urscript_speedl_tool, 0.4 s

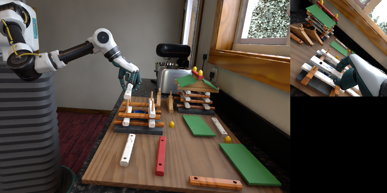R -54 198 781, 3 100 0, 100 -3 -1, 18, tips 14 29 124, 23 62 126, 6 63 125, -10 42 56, -21 40 52. Base. Camera 366, 2 28 96, 100 -6 0

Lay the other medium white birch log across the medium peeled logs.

speedl(in_tool([0.003, 0.003, 0.010, -0.03, 0.01, 0.04]), a=5)
rq_move(246)
set_thumb([0.000, 0.000, 0.000])
set_index([0.000, 0.000, 0.000])
set_middle([0.000, 0.000, 0.000])
set_ring([0.000, 0.000, 0.000])
set_little([0.001, -0.003, 0.002])
set_base([0.000, 0.000, 0.000])
